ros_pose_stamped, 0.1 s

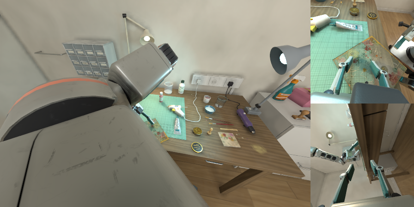R 252 231 4, 9 100 0, 0 0 -100, 60. L 322 457 27, 37 -52 -77, -83 -55 -3, 68. Camera 107 70 605, 43 63 -64, 83 -56 0
right_pose: {position: {x: 0.2520, y: 0.2313, z: 0.0039}, orientation: {x: -0.706, y: 0.032, z: -0.032, w: 0.707}}
right_gripper: {position: 0.0602}
left_pose: {position: {x: 0.3219, y: 0.4573, z: 0.0266}, orientation: {x: 0.826, y: -0.448, z: 0.306, w: 0.151}}
left_gripper: {position: 0.0681}

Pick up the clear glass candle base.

right_pose: {position: {x: 0.2523, y: 0.2315, z: 0.0037}, orientation: {x: -0.706, y: 0.033, z: -0.032, w: 0.707}}
left_pose: {position: {x: 0.2994, y: 0.4153, z: 0.0226}, orientation: {x: 0.824, y: -0.451, z: 0.300, w: 0.165}}
left_gripper: {position: 0.0666}
